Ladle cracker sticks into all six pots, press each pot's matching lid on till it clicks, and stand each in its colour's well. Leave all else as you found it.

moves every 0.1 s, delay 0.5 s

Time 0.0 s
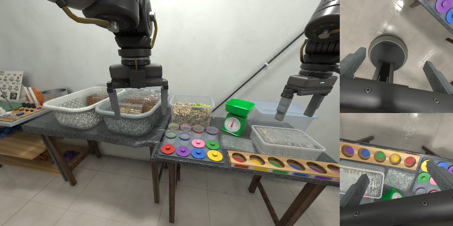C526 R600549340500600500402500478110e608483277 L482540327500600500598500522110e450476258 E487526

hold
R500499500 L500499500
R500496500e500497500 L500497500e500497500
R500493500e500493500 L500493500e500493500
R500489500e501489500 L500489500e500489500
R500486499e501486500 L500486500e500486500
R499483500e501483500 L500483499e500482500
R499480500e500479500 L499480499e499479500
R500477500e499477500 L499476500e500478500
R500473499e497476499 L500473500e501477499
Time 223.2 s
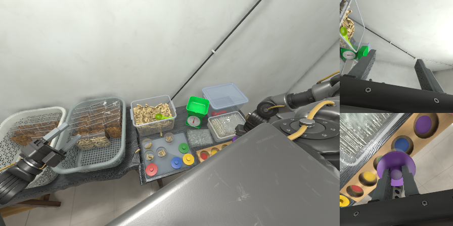C552 R615679337501600497597499474022e636556317 L409607313550500587500400500075e399636206 E470552

hold
hold
hold
hold
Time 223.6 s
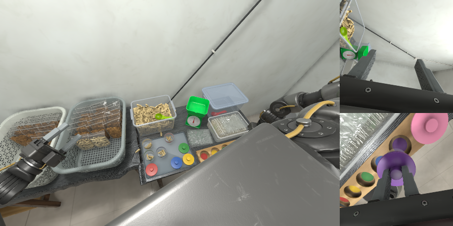C552 R630680340501600497597498474022e637555315 L409607313550500587500400500075e399636206 E470552

R501505503499500501500
R502510507498500502500
R502516507
R501521506498500501500
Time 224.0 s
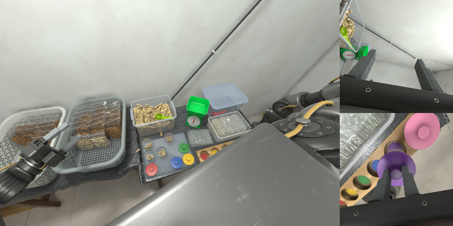C552 R631680341501600497597498474022e637555315 L409607313550500587500400500075e399636206 E470552

R501522502
R500520501
R500514500
R500509500
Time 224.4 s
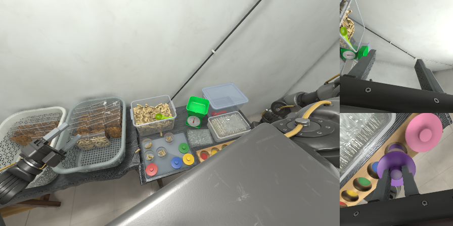C552 R632685343499600495597500474022e635558318 L409607313550500587500400500075e399636206 E470552

R500504499
hold
hold
hold
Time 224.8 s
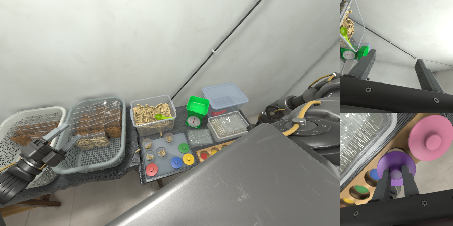C552 R632692344499600494597500474022e631564323 L409607313550500587500400500075e399636206 E470552

R500501500500500500512
hold
hold
hold
R500497500
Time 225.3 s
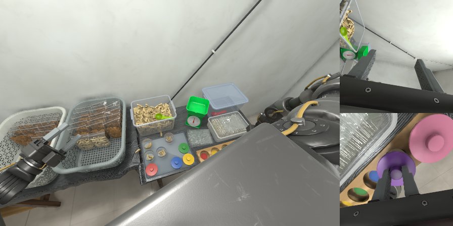C552 R632693344499600494597499474022e631565323 L409607313550500587500400500075e400636206 E470552

R500491500
R496483499
R488477497
R476479494
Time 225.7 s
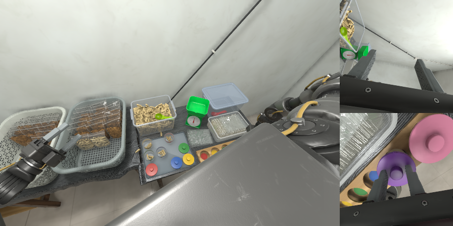C552 R632693344499600494597499474034e631565323 L409607313550500587500400500075e399636206 E470552

R461487490
R450495487
R446500486
R444501486
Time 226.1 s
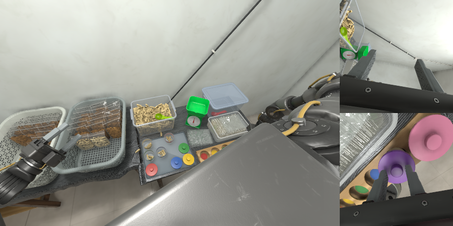C552 R630687343499600495597499474034e633560320 L409607313550500587500400500075e399636206 E470552

R443501485e485512519
R444501485
R443501487
R444501485
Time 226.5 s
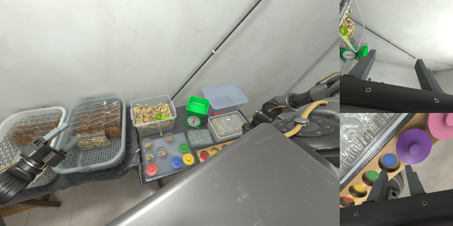C552 R614684339499600495597499474034e633560321 L409607313550500587500400500075e399636206 E470552

R444501486
R444501485
R443501485
R443501485e453522530
